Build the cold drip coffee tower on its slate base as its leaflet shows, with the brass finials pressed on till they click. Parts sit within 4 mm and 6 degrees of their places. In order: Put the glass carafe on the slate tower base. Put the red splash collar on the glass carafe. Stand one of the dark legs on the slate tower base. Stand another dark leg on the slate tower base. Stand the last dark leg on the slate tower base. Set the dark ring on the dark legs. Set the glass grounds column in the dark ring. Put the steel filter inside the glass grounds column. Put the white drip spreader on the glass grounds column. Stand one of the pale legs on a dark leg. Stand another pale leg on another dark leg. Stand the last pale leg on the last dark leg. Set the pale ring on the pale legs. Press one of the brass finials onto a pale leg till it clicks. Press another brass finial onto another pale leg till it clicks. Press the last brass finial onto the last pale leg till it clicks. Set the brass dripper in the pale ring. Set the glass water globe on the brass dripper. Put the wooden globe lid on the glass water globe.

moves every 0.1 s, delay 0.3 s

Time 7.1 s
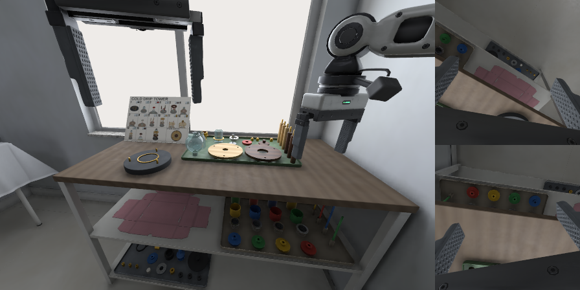C522 R562541324500600500403500476110e606494267 L482509296501600500403500476110e439474242 E486523

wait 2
R501499500
R503498499501501501500
R505496499501502501500
R506495498501503501500
R507494498502504502500e505501491
R509493497503505503500e507501488
R511491496503505503500e508503488
R512490496503506503500e509505487
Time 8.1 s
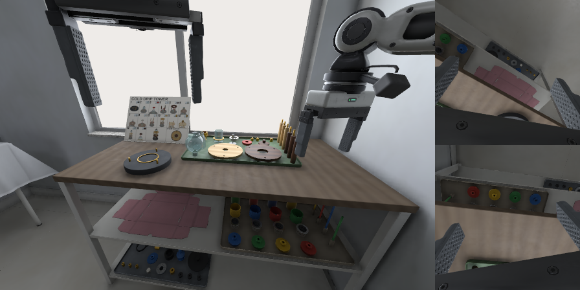C522 R563539323499600502402499478110e608495266 L482509296501600500403500476110e439474242 E486523

R513491495503506504500e510506486
R514490494503507505500e511507485
R514490493503507505500e512509485
R514490493503507506500e512511485
R514491492504507506500e513513484
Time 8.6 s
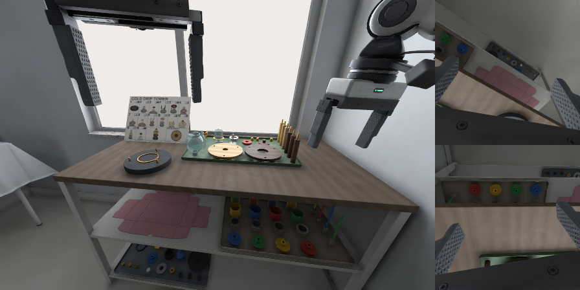C523 R569534321493599508401494489110e613497259 L482509296501600499403501476110e439474242 E486523

R514492492504507507500e513515484
R514492492503507508500e513517486
R513493491503506508500e512519487
R511494491503505509500e512521488
R509495492503505509500e511521490
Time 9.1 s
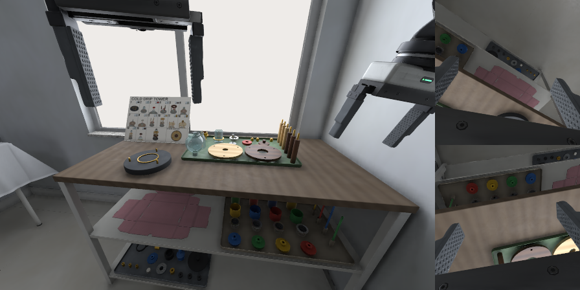C522 R577529317482597516402482501110e620504250 L482509296501600500403501476110e439474242 E486523

R507495492503504509500
R505496492503503509500
R503497493502503510500
R501499495501501510500
R498504497500499509500e506525505
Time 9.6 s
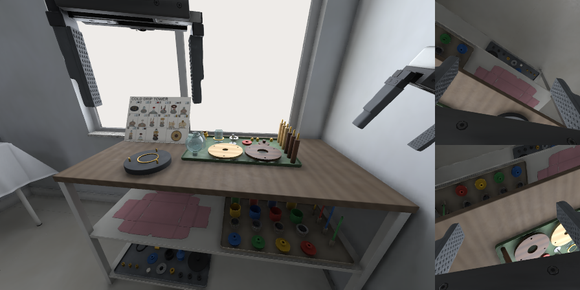C522 R583526312468591525407465509110e626515244 L482509296501600500403501476110e439474242 E486523

R495513500498497507500e505527511
R492520503495494505500e503525516
R488524504494492504500e501522520
R484524504494490503500e499519522
R480521504494489501500e498515524
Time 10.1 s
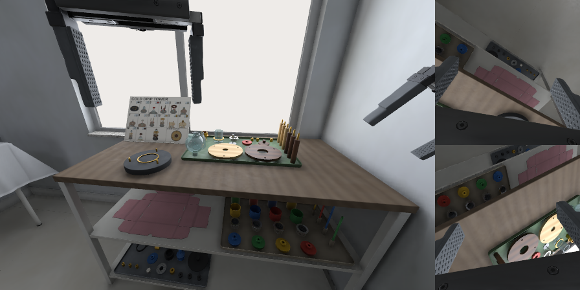C522 R583528310453584526414449509110e630529246 L482509296501600500403501476110e438474242 E486523

R478519504494489500500e496510526
R477516504495489499500
R477513504497489497500e491505526
R477511505497490496500e491499525 Le499498500
R477509504498490495500e490494524 Le499501500
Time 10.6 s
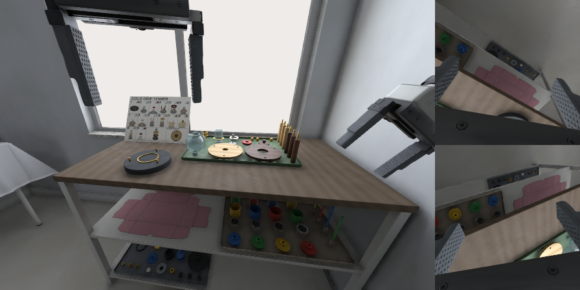C522 R573539312446584507416446499110e629538258 L482509296501600500403500476110e439474242 E486523

R477507504498490493500e488491524
R479506503499491492500e488488522
R484505502500492491500e489487518
R486504501500493491500e489483515
R488503501500494490500e489481513
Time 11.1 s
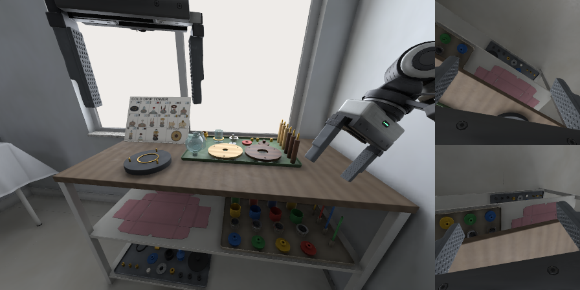C522 R561545315453588492413453485110e624537272 L482509296501600500403500476110e438474242 E486523

R491501501501495490500e489481511
R494501501501496490500e490481508
R496500501501497490500e491482506
R498499502502498490500e491481504
R499498503502499491500e491481503
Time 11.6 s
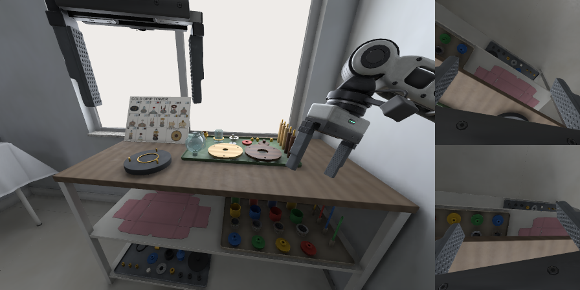C522 R554547315471595487409469474110e618528280 L482509296501600500403500476110e439474242 E486522

R500496505503500492500e491480501
R500495508503501493500e491482501
R500493510504502494500e491483501
R500491510504503495500e492484500
R500491510505503496500e493486499
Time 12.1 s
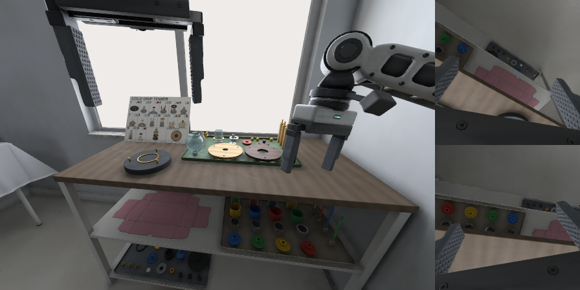C522 R552546317489599490406487470110e613517282 L482509296501600500403500476110e438474242 E486523

R501492509504503496500e494489499
R501493507503503497500e495491499
R500495505502502498500e497494499
R500497503
R500500501501500500500
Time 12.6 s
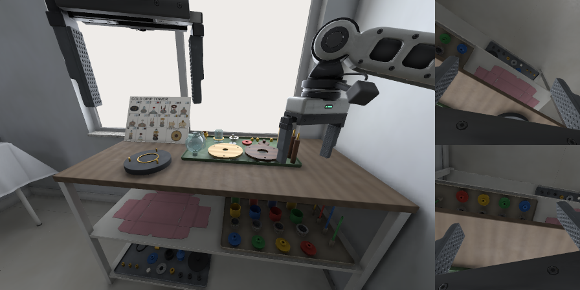C522 R553542322498600498403498474110e608509282 L482509296501600500403500476110e438474242 E486523

hold
R500500500
hold
L498500500
L491500500500499500500
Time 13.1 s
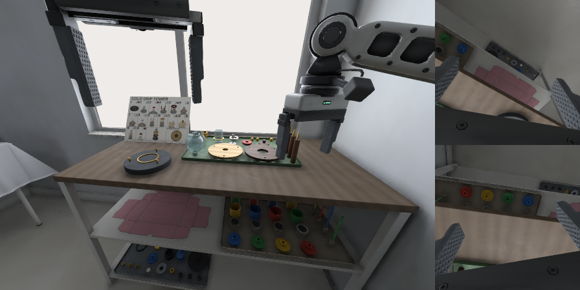C522 R553541324500600500403500476110e608508282 L482509296501600500403500476110e438474242 E486523

L481500499500497500500
L470500498500495500500
L463500496500494500500e470505493
L460500494500494500500
L460500492500494500500
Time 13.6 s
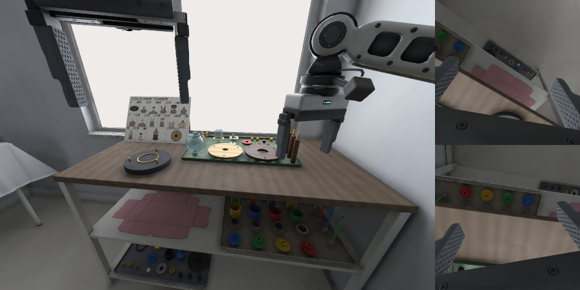C522 R553541324500600500403500476110e608508282 L476509296501600500404500473110e435475241 E486523

L460499489500493500500
L460499487500493500500
L459500485500494500500e470511484
L460500483500494501500
L461500481500493501500
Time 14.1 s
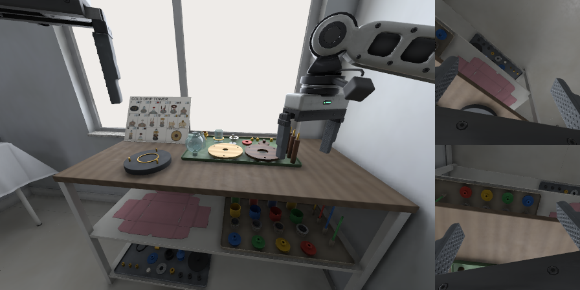C522 R553541324500600500403500476110e608508282 L455509291501600500408501461110e419478235 E486523

L462500478499493500500
L462500476499494500500e472518482
L462500474500494500500e478515476
L465500473500494500500e488508467
L478500481500496500500e496502475
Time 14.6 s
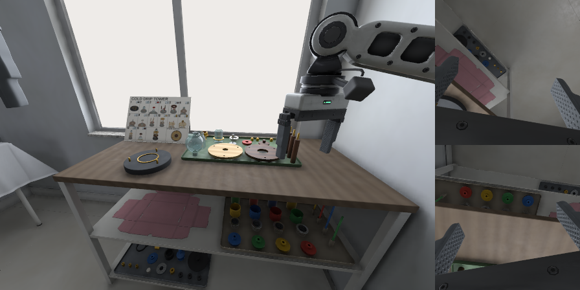C522 R553541324500600500403500476110e608508282 L433509281501600500413501450110e404484224 E486523

L492500493
L499500500
L500500500
hold
R500499500 L500499500
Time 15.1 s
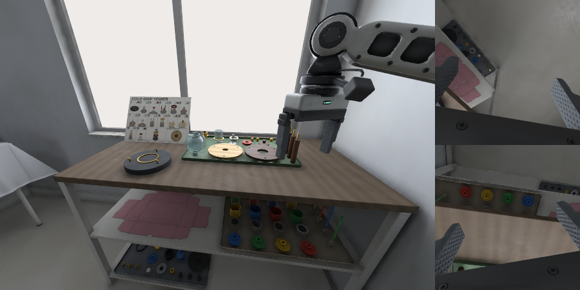C522 R553541324500600500403500476110e608508282 L421510272501600500417501444110e397489212 E486523

R500496500e500495500 L500496500e501495500
R500490500e500489500 L500490500e501489500
R500483500e500483500 L501483500e501482500
R500477500e499479500 L500477500e501478501
R500473500e498476500 L500473500e502476502
R500476500e499477500 L500476500e501478501
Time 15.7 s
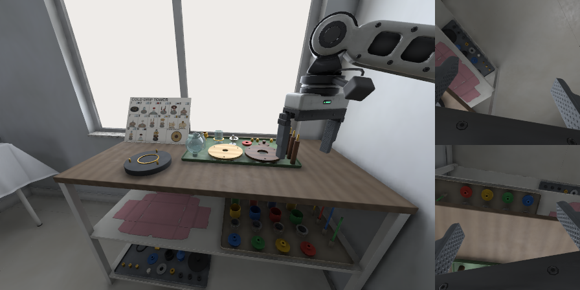C523 R553540324500600500403500476110e608508282 L421509272501600500417501444110e397489213 E486523

R500478500e499479500 L500478500e501479501
R500481500e500480500 L500481500e500480500
R500481500e500480500 L500481500e500480500
R500481500e500480500 L500481500e500480500
R500479500e500480500 L500479500e500480501
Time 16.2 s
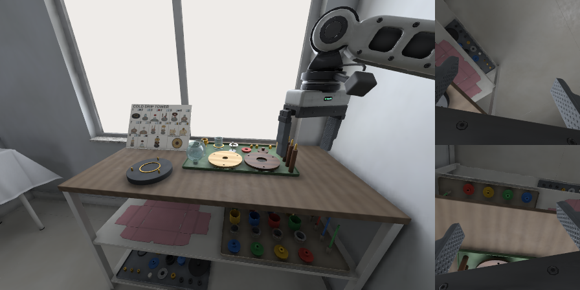C522 R553539324500600500403500476110e607507282 L421507272501600500417501444110e398488213 E486523

R500479500e500480501 L500479500e500480501
R500481500e500480501 L500481500e500480500
R500482500e500480500 L500482500e500480500
R500482500e500481500 L500482500e499481500
R500486500e501482500 L500486500e498482499
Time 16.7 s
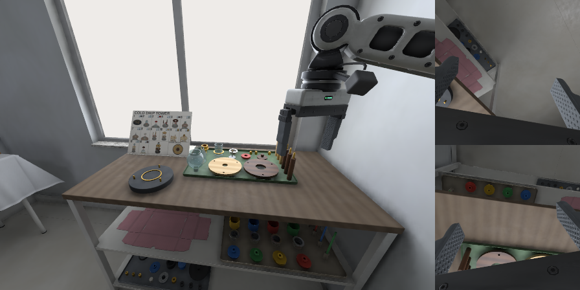C522 R553539324500600500403500476110e607507282 L421507272501600500417501444110e398488213 E486523

R500493500 Le498489499
L500499500
hold
hold
hold
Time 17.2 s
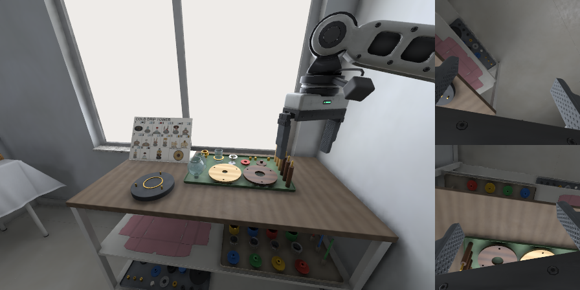C522 R553541324500600500403500476110e608508282 L421510272501600500417501444110e397489212 E486522

L500499500
B504500500
B514500501
B526500502
B538500502
B548500502
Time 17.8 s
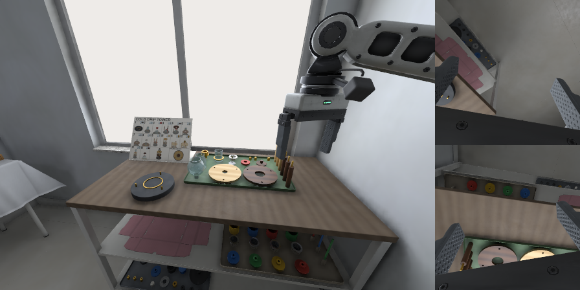C522 R553541324500600500403500476110e608508282 L421509272501600500417501444110e397489213 E486522

B556500503
B561500504
B564500504
B563501504
B560501503
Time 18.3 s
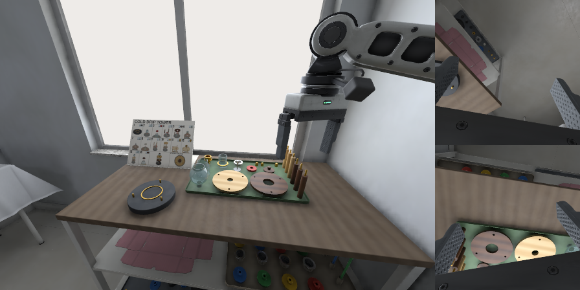C522 R553541324500600500403500476110e608508282 L421509272501600500417501444110e397489213 E486522

B555500503
B548500503
B539500502
B527500501
B515500501
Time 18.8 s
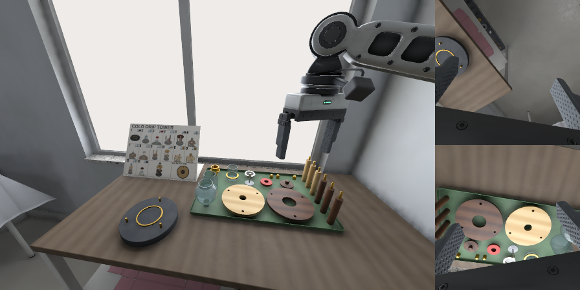C523 R553541323500600500403500476110e608508282 L421510272501600500417501444110e397488212 E486523

B504500504
B499500513
B499500528
R499500501 B500500543
L499501501 B501500555
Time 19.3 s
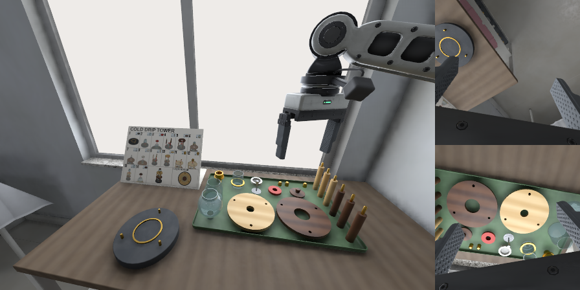C523 R553541323500600500403500476110e608507282 L421509272501600500417501444110e397488212 E486523

R499500500 B501500563
B501500569
B500500571
B500500568
B500500561
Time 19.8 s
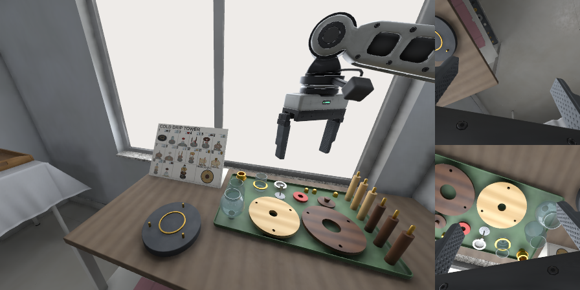C522 R553541324500600500403500476110e607507282 L421510272501600500417501444110e397489212 E486523

R500500500 B500500552
B500500540
B500500526
R501500500 B500500511
R502500500
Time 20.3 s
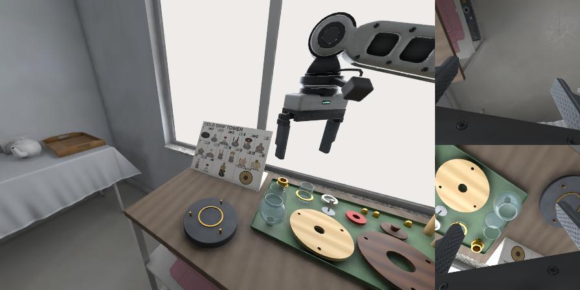C522 R552541324500600500403500476110e607507282 L421510272501600500417501444110e397489212 E486523

hold
hold
hold
E498502
E483513
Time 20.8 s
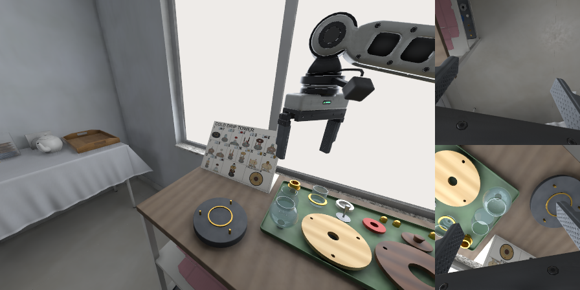C522 R553541324500600500403500476110e607508282 L421510272501600500417501444110e397489212 E486523

E458531
E439545
E438545
E457531
hold
hold
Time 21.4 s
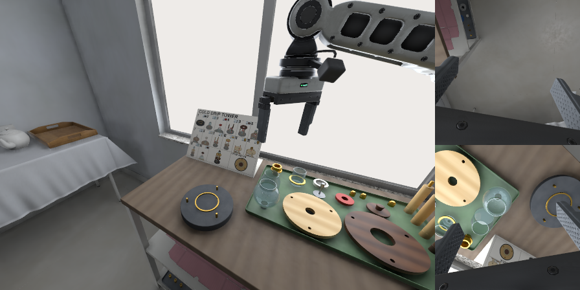C528 R539538330500600500407500463110e599505296 L415507260501600500425501434110e400486198 E478528

hold
hold
hold
hold
R502510509500501500500
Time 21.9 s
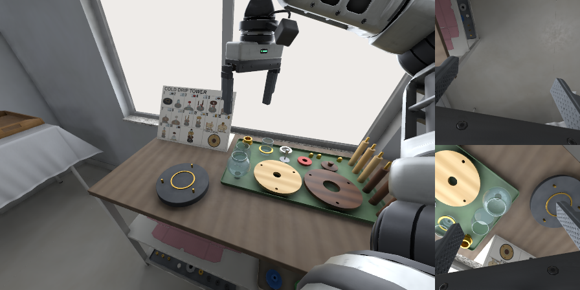C534 R523535334500600500414500449110e587502310 L411504247501600500436501423110e404483184 E469535

R505520519500502500492
R508529528500503500500
R508533531500504500500
R508535533500504500500
R509535533500504500500e499511506
R509535533500504500500e497509506
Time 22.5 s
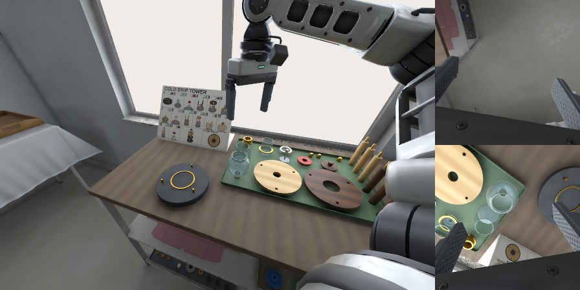C535 R525545343500600500412500452102e588506311 L411504247501600500436501423110e404483183 E469535

R509534533501504500500
R508534533501504500500
R508534532501504500500
R507531529501504500500
R506526525501503500500
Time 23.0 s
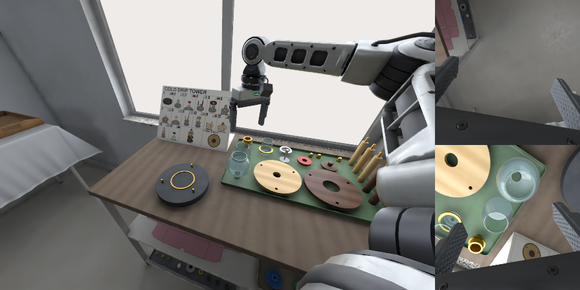C534 R530564361500600500409500459102e586513315 L411504247501600500436501423110e404483183 E469535

R505520520500502500500
R504515515500502501500
R502508508
hold
hold
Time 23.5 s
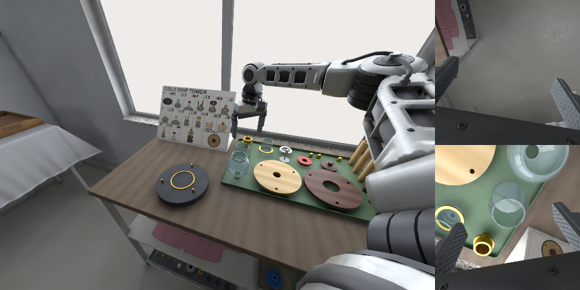C535 R534578375500600499406500465102e581518320 L411504247501600500436501423110e404483183 E469535

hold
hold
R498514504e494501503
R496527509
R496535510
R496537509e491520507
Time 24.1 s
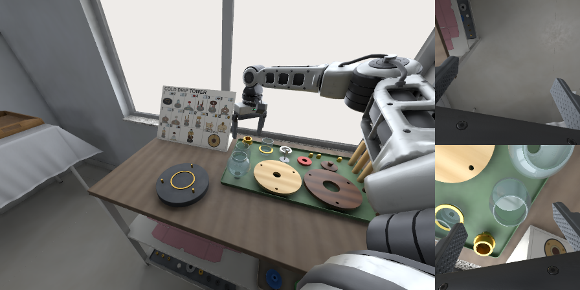C535 R534580376500600500406499465102e580519321 L411504247501600500436501423110e404483183 E469535

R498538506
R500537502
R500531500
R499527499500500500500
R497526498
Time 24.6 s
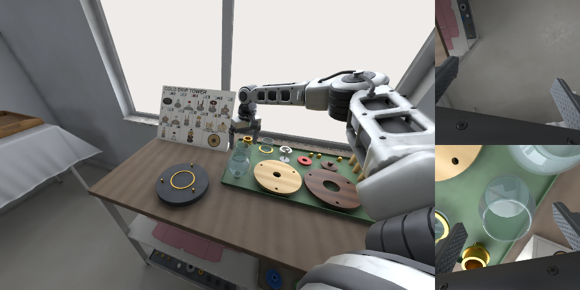C535 R532598380500600499406499465102e575527324 L411504247501600500436501423110e405483184 E469535

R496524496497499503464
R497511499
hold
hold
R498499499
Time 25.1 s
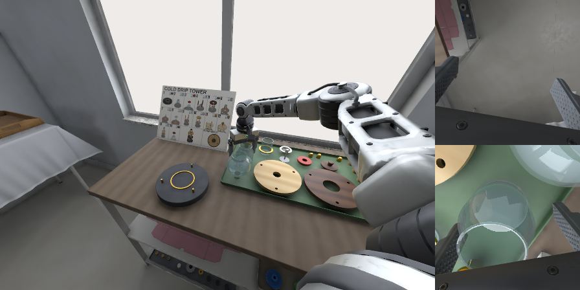C535 R533609380502600501406502466091e573531325 L411504247501600500436501423110e404483183 E469535

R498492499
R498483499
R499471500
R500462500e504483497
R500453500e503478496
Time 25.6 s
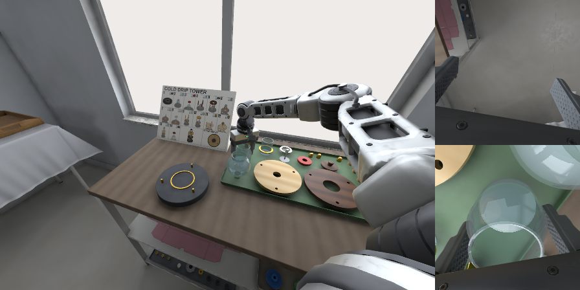C535 R532609380500600500406500465080e573532325 L411504247501600500436501423110e404483183 E469535

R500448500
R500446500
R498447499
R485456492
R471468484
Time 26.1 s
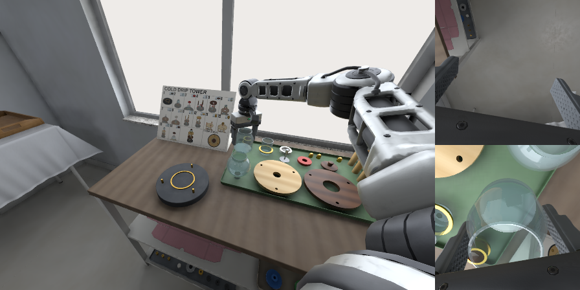C535 R532588380500600500406500465080e575523323 L411504247501600500436501423110e404483184 E469535

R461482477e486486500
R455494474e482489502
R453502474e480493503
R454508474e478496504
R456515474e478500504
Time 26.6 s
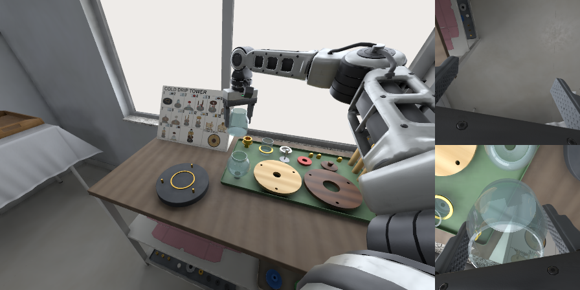C535 R521567374500600500406500465080e571515322 L411504247501600500436501423110e405483184 E469535

R458522476e475504505
R460528478e474507505
R463533479e474509505
R465535480
R466534481
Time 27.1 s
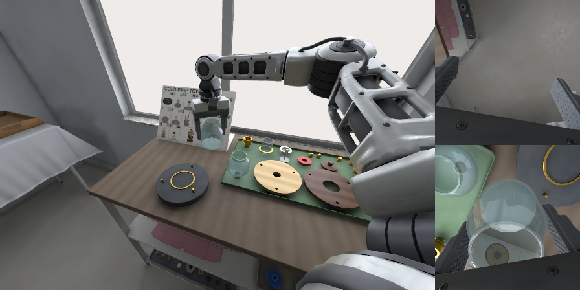C534 R496573360500600500406500465080e559513325 L411504247501600500436501423110e405483184 E469535

R469530482
R474525485
R481519489
R487513492
R493506496
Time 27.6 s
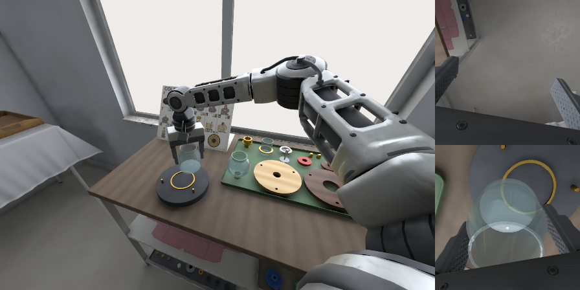C535 R477591349500600500406500465080e544520327 L411504247501600500436501423110e405483183 E469535

hold
hold
hold
hold
R499504501
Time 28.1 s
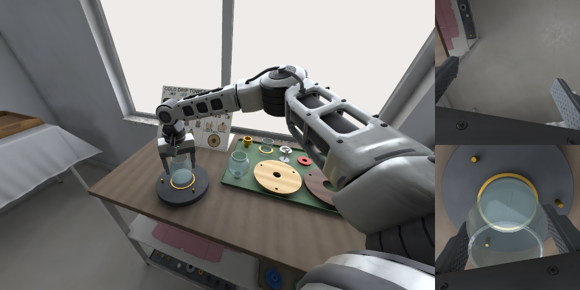C535 R471598346500600500406500465080e538524327 L411504247501600500436501423110e404483183 E469535

R499509502e496500499
R499509501e496500499
R499506500e499503500
R500506499
R500506500
R500504500
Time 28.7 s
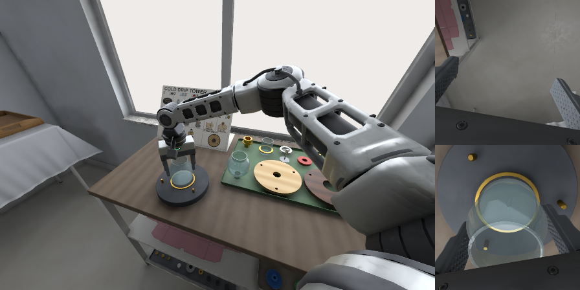C535 R471601346500600500406500465080e537524327 L411504247501600500436501423110e405483183 E469535

R500503500
hold
hold
hold
R500500500500500500516
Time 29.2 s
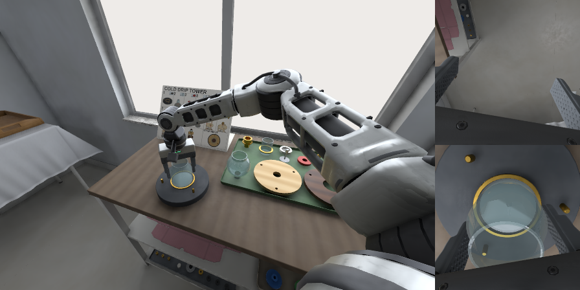C535 R471603346500600500406500465080e537525327 L411504247501600500436501423110e405483184 E469535

hold
hold
hold
R500494500
R500482500
R500469500
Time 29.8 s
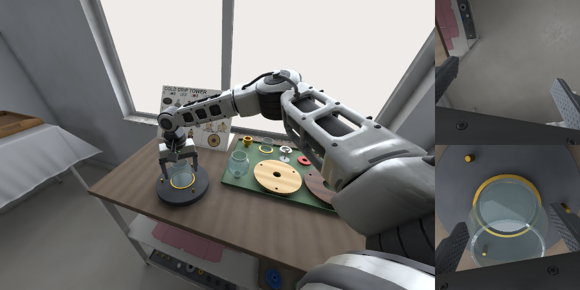C535 R471603346500600500406500465096e537526327 L411504247501600500436501423110e405483184 E469535

R500461500
R511462502500501500500e514478497
R530469505
R545480509500502500500
R552490511
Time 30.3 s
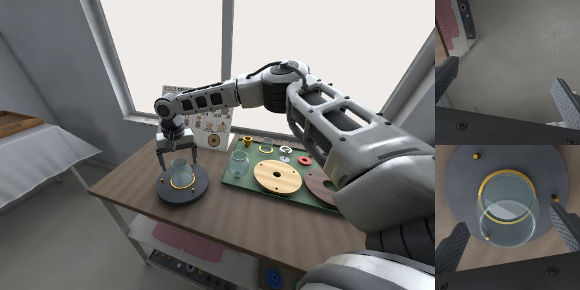C535 R471591346500600500406500465096e538520326 L411504247501600500436501423110e405483184 E469535

R555495511500501499485
R555497511500502499500e547500493
R555497511e545501490
R555496511500502500500e544505488
R555496510e542507486
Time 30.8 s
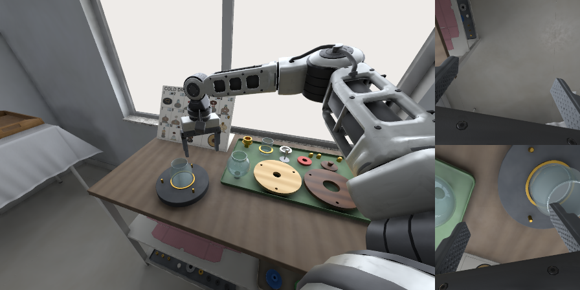C535 R494581351500600500405500468081e561516325 L411504247501600500436501423110e404483183 E469535

R554497510499502499500
R554497511
R555497511500501499500
R555496511501502500500
R555496511500502500500
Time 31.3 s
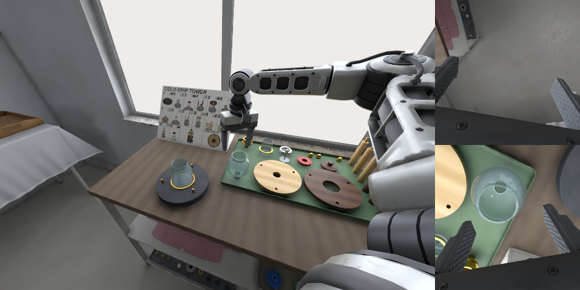C534 R524580356499600500404499471081e585519318 L411504247501600500436501423110e404483184 E469535

R554497512500502499500
R554498511500502499500
R555498511
R555499511500502500500
R554499511
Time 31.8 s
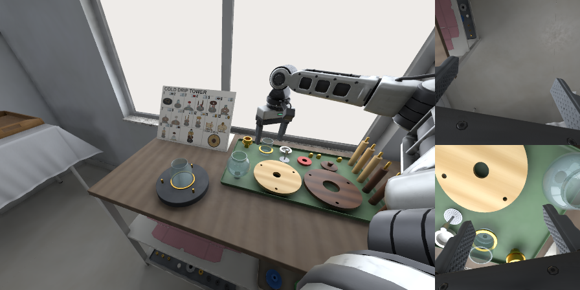C535 R554578362499600500403500474081e601527308 L411504247501600500436501423110e404483183 E469535

R555500511500502499500
R555501511
R554504511500501499500
R546515510500502499500
R532531507
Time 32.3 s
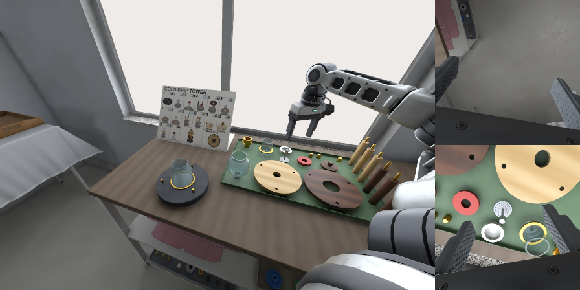C535 R584577368499600500403499477081e608532301 L411504247501600500436501423110e404483183 E469535

R518543504
R507546502
R501541501501500500500
R500532501
R500520500
